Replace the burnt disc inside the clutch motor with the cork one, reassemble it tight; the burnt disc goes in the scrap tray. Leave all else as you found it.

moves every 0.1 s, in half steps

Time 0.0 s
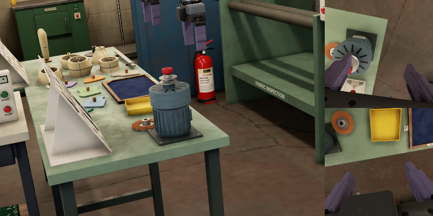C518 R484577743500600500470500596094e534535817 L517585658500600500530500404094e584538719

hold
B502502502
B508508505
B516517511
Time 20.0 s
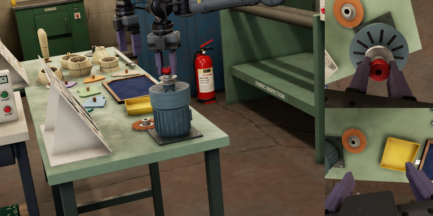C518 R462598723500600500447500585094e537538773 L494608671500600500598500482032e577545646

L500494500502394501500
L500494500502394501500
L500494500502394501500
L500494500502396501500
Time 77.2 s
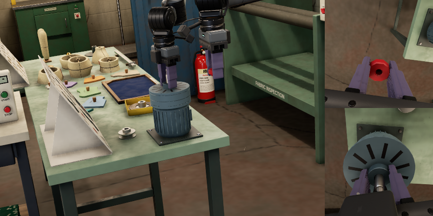C518 R494618672500600500447500585037e513546757 L528598617499600500474500597032e603540647

hold
hold
hold
hold
hold
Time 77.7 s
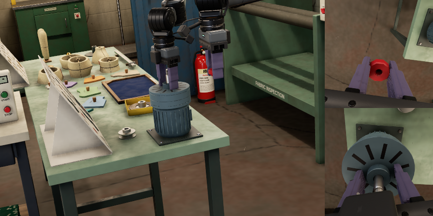C518 R494618672500600500447500585055e513546757 L528598617499600500474500597032e603540646

R501486498
R500462500
R500438500500500500527
R500422500
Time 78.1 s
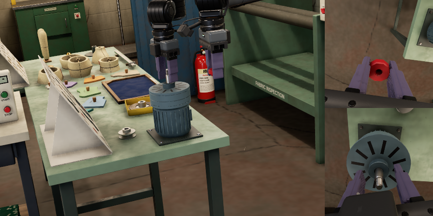C518 R494610672500600499447500585055e510546759 L528598617499600500474500597032e603540646

R493428502
R484450503502498501500
R466472506502494501500
R443490511501490498500
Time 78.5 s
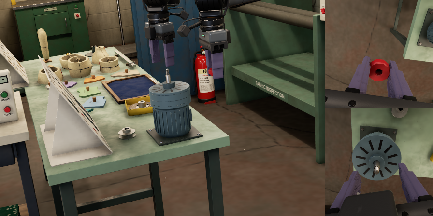C518 R490598672499600500445500584078e504545760 L528598617499600500474500597032e603540647

R424510514501490498500
R413526516500492500500
R409540515500492500500
R416554513500490500500
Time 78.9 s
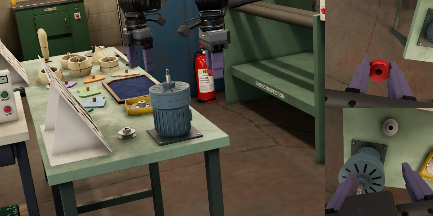C518 R471604675501600500439500580082e508546757 L528598617499600500474500597032e603540646

R429566512499490502500
R441572510499490502500
R452578508499490502500
R464584504499492502500
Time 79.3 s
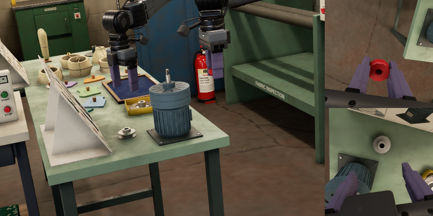C518 R458619677501600500433501574082e509546749 L528598617499600500474500597032e603540646

R480590503499492502500
R489594500499490502500
R496586500499490502500
R498566499499494502500
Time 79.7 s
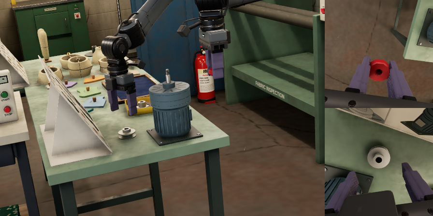C518 R454640678500600500428500570082e505545741 L528598617499600500474500597032e603540646

R500540500500496500500
R500516500
hold
hold
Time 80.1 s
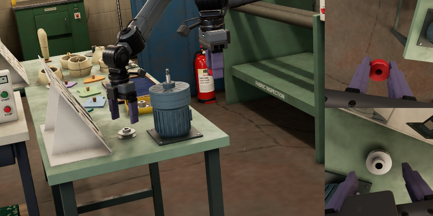C518 R455645678500600500427500568082e503544739 L528598617499600500474500597032e603540646

R500516500499500502492
R498534499
R499546497
R499548497
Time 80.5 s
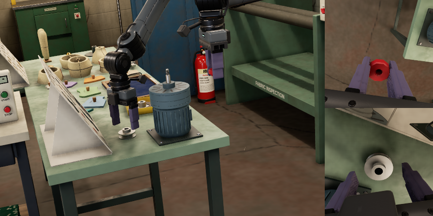C518 R454652678500600500427500568082e500543735 L528598617499600500474500597032e603540646

R500540500
R502528501
R502516501
hold
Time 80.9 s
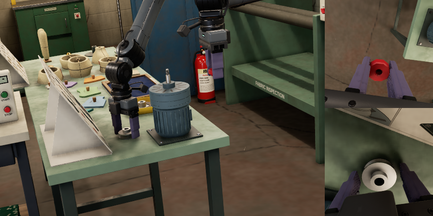C518 R455658678500600499427500568074e495541730 L528598617499600500474500597032e603540646

hold
R500500500500500500460
R500500500500500500460
R500500500500500500460
hold
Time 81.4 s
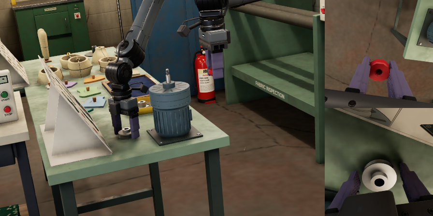C518 R454658677499600499427500568071e495541730 L528598617499600500474500597032e603540646

hold
R500500500500500500460
R500498500500500500490
R500498500500500500490
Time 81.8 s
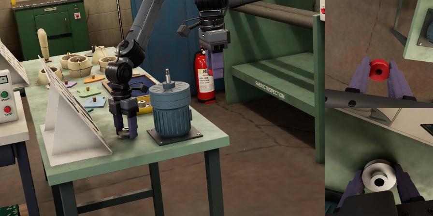C518 R455658678499600499427500568055e496542730 L528598617499600500474500597032e603540646

R500500500500500500490
hold
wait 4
R498480499
R498456499
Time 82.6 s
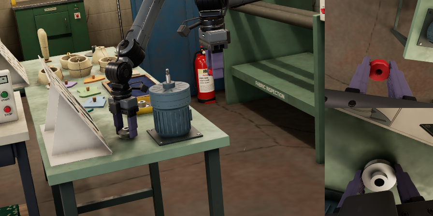C518 R454656677499600499427500568055e497542732 L528598617499600500474500597032e603540646

R501432503
R501412503
R500404500503504499500
R501404498503506499500
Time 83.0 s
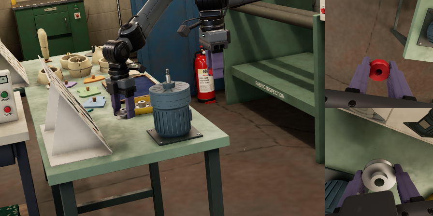C518 R455638678500600500428500569053e505545742 L528598617499600500474500597032e603540646

R508408496500508500490
R518416498500510500490
R529422496500510500490
R539426493500512500500
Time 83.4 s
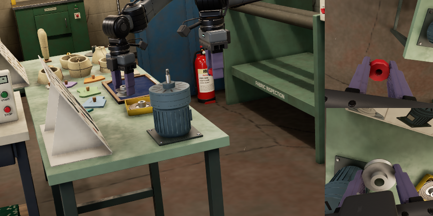C518 R458619677499600499433500574053e509546750 L528598617499600500474500597032e603540646

R552434492501512498500
R562442489501510498500
R574450485500510500500
R585456485502512501500
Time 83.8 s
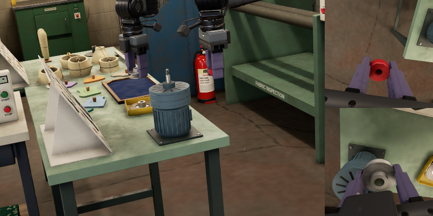C518 R472606675499600499439500579053e508546757 L528598617499600500474500597032e603540646

R589468484501512498500
R585480485501510498500
R571490486501508498500
R548496490500506500500
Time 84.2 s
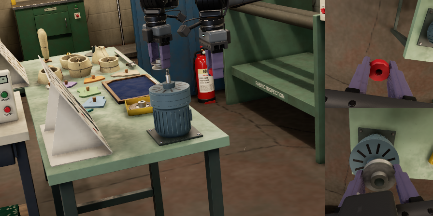C518 R491600672500600500446500584053e504545760 L528598617500600500474500597032e603540646

R526498495
hold
hold
R500518500
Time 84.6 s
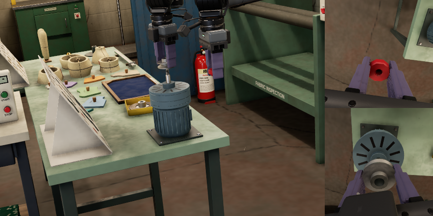C518 R494600672500600500447500585053e504545760 L528598617499600500474500597032e603540646

R500534500
R500534500
R501526498
R500526500
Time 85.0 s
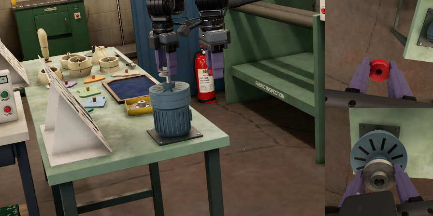C518 R494607671500600500447500585053e508546759 L528598617499600500474500597032e603540646

R499528502
R500526500
R501524498
R500514500
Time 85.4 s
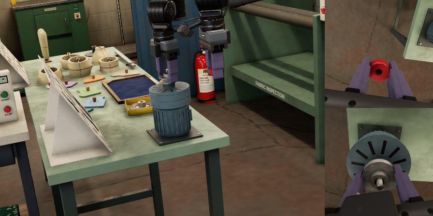C518 R494613672500600500447500585053e511546758 L528598617499600500474500597032e603540646

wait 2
R500504500500500500520
R500500500
R500480500
R500456500
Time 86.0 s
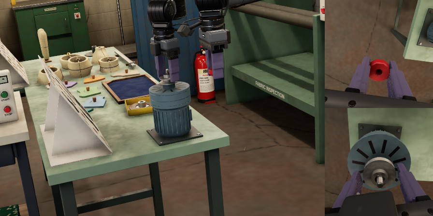C518 R494610671500600500447500585072e510546758 L528598617499600500474500597032e603540646

R497440503
R498438506
R490454515
R483472528 L499500504
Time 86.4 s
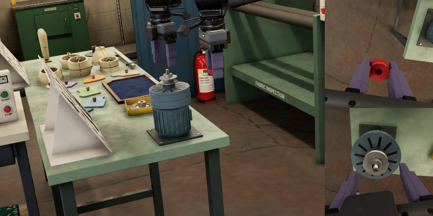C518 R492599674499600500447500585073e504545761 L528598617499600500474500597032e603540647

R473488550 L489502519
R462496567 L477502538
R453500579 L464504561
R449502584 L457506576
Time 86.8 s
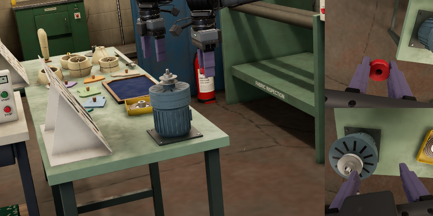C518 R483598689500600500447500585073e507544773 L521599627500600500474500597032e602541642

R448502587 L452506582
R448500587 L449504584
R449500585 L449504584
R449500584 L451504584
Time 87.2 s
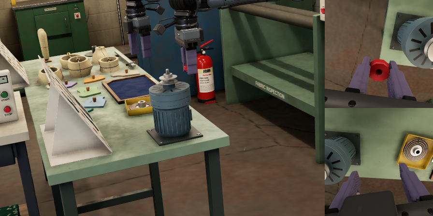C518 R471598708500600500447500585073e519540782 L510601646500600500474500597032e592542634

R449500584 L451504586
R453500581 L449506584
R462500562 L450504582
R473502543 L454504577
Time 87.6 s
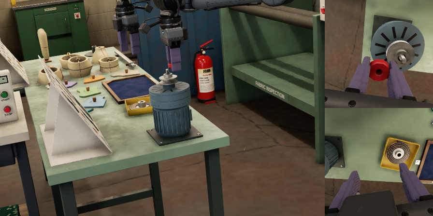C518 R462598724500600499447500585073e532539778 L499602664500600500474500597032e577545636

R485502522 L464504561
L476502542e461500524
R501500498 L488500521
hold
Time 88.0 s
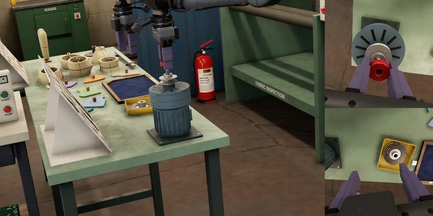C518 R460598726500600500447500585073e533538777 L494602672499600500474500597032e569545641

hold
hold
L500506500
L503512499
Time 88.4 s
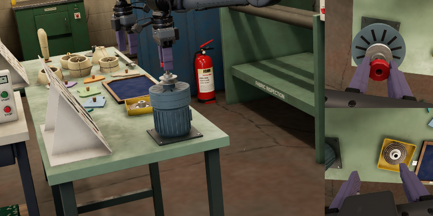C518 R460598726500600500447500585073e533538777 L494603671500600500474500597032e569545642

L502514501
L500514500
L498514499
L500514500500504500500
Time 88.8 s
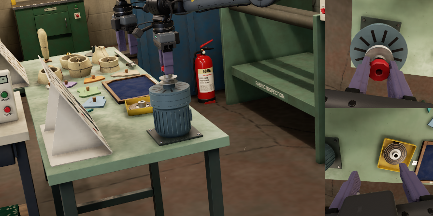C518 R460598726500600500447500585073e533538777 L494607672500600500475500597032e571546647

L500508500500516500500
L500504500500534500500
L500504500500566500500
L500504500500594500500
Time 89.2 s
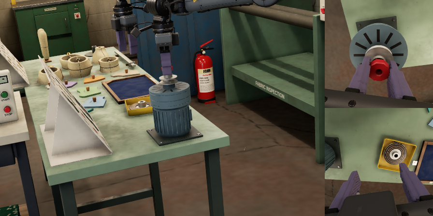C518 R461598725500600500447500585073e533538777 L494607672500600500512500599032e573546647

L500504500500606500500
L500504500500606500500
L500504500500608500500
L500504500499608502500
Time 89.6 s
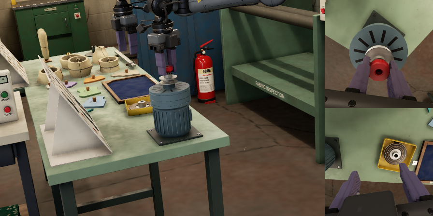C518 R460598725500600500447500585073e533538777 L494607671500600500581500559032e577545646

L500504500499608502500
L500504500499608502500
L500504500499608502500
L500504500499608502500
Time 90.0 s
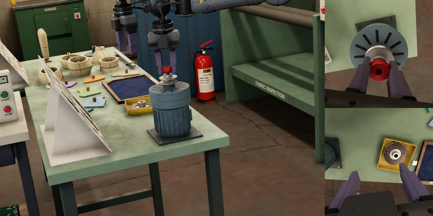C518 R460598725500600500447500585073e533538777 L494607671500600500598500481032e580545646

L500504500499608502500
L500504500499608502500
L500504500499608502500
L500504500499608502500
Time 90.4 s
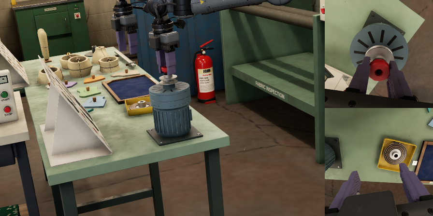C518 R460598725500600500447500585073e533538777 L494607671500600500553500415032e581545647

L500504500500608500500
L500504500500608500500
L500504500499608502500
L500504500500608500500
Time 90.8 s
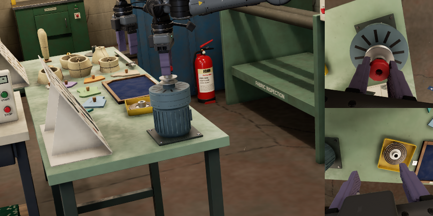C518 R460598725500600500447500585073e533538777 L494607671500600500474500403032e580545648

L500504500500608500500
L500504500500608500500
L500504500500608500500
L500504500500608500500e474500505
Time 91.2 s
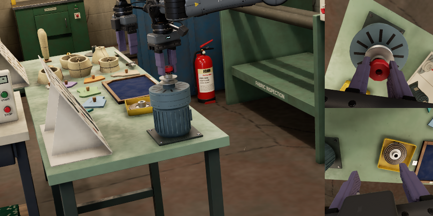C518 R460598725500600500447500585073e533538777 L494607672500600500411500453032e577546650

L500504500500608500500
L500504500500608500500
L500504500500608500500
L500504500500610500500e491500496
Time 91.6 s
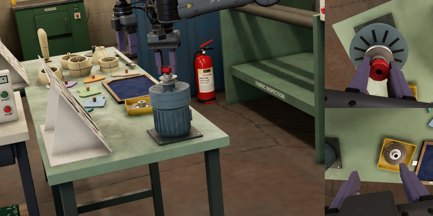C518 R460598725499600500447500585073e533538777 L494607672500600500406500533032e571546652

L500504500500608500500e503500493
L500504500500608500500e500500494
L500504500500608500500e500500494
L500504500500608500500e500500494
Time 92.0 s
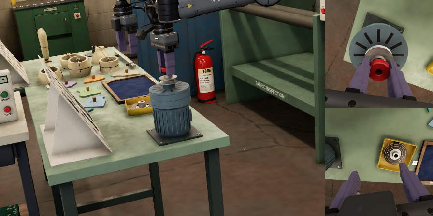C518 R461598725500600500447500585073e533538777 L494607671500600500460500592032e572546651

L500504500500608500500e498500495
L500504500500600500500e498500495
L500504500500562500500
L500504500500522500500
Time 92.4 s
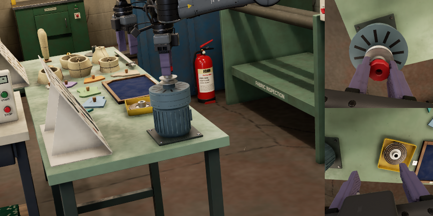C518 R460598725500600500447500585073e533538777 L494607671500600500517500599032e571546652

hold
L500504500500502500500
hold
L500504500500500500512
hold
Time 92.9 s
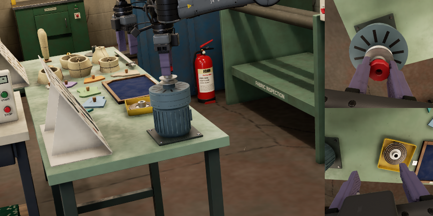C518 R460598725500600500447500585073e533538777 L494607671500600500518500598032e571546652

hold
hold
hold
hold
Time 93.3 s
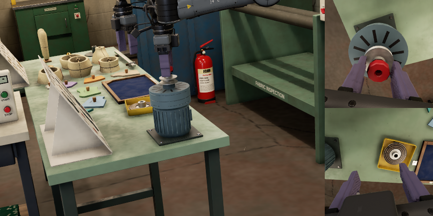C518 R460598726500600500447500585073e533538777 L494608672500600500518500598044e571546651

L500498500500498500500
L500498500500484500500
L500496500500466500500
L500498500500436500500
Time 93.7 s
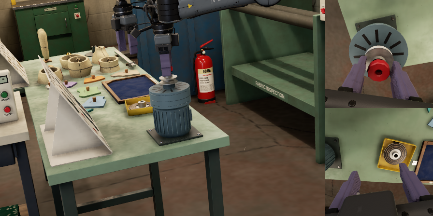C518 R460598726500600500447500585073e533538777 L494607671500600500505500600044e572546652

L500500500500408500500
L500500500500396500500
L500500500500394500500
L500500500500394500500
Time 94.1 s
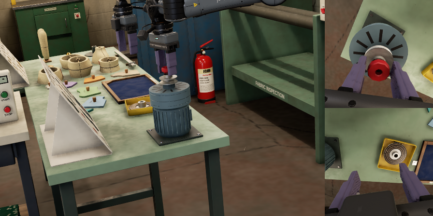C518 R460598726500600500447500585073e533538777 L494607671501600500434500575044e577546651

L500500500500394500500
L500500500500396500500
L500500500499396502500
L500500500499394502500
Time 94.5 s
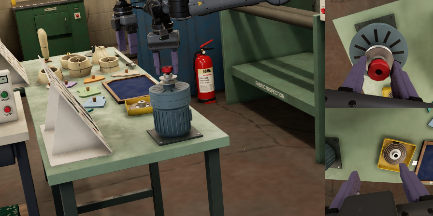C518 R460598726500600500447500585073e533538777 L494607672500600500400500504044e580545649

L500500500500394500500
L500500500501394498500
L500500500500396500500
L500500500500396500500
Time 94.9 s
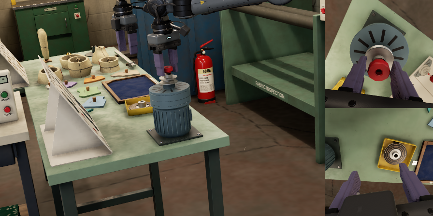C518 R460598726500600500447500585073e533538777 L494607672500600500429500429044e581545647

L500500500500394500500
L500500500500394500500
L500500500500394500500
L500500500501394498500
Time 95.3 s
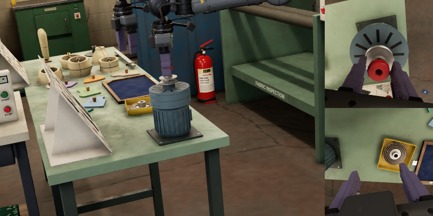C518 R460598726500600500447500585073e533538777 L494607671500600500504500400044e581545646

L500500500501396498500
L500500500500396500500
L500500500498396499500
L500500500498394499500
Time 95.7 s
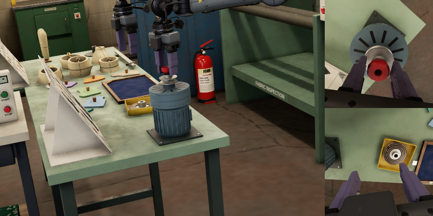C518 R461598726500600500447500585073e533538777 L494607671500600500575500434044e578545646

L498500499500394500500
L500500500500396500500e473500509
L502500501500396500500
L499500502500394500500
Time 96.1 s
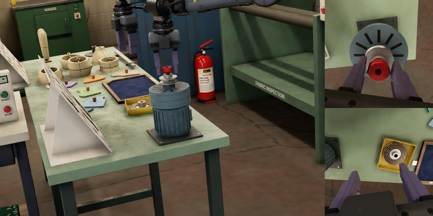C518 R460598726499600500447500585073e533538777 L494607671500600500600500510044e573545648

L500500500501394498500e487502501
L500500500501396498500e496502494
L501500498500394500500e500500496
L498500499500394500500e500500500
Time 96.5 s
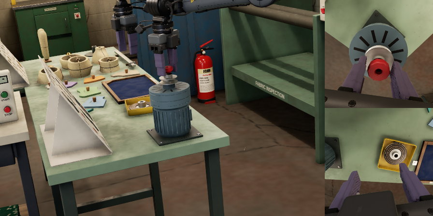C518 R460598725500600500447500585073e533539777 L494607672500600500561500579044e571546648

L500500500500402500500e500498500
L501500498500440500500
L500500500500480500500
hold
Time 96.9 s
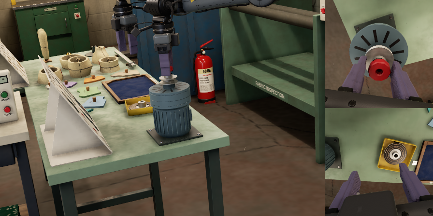C518 R460598726500600500447500585073e533538777 L494607671500600500518500598044e570546648

L500500500500500500460
L501500498500500500460
L500500500500500500460
hold
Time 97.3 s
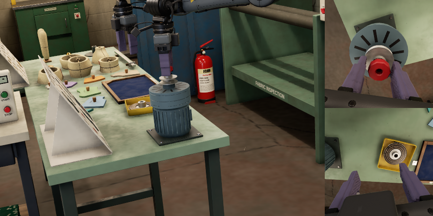C518 R460598726500600500447500585073e533538777 L494607671500600500517500598044e570546648

hold
L500500500500500500466
L500500500500504500500
L500500500500516500500
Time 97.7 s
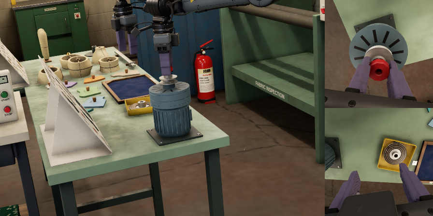C518 R460598726500600500447500585073e533538777 L494607672500600500519500598032e570546648

L500500500500534500500
L500502500500566500500
L500502500500592500500
L500502500500604500500
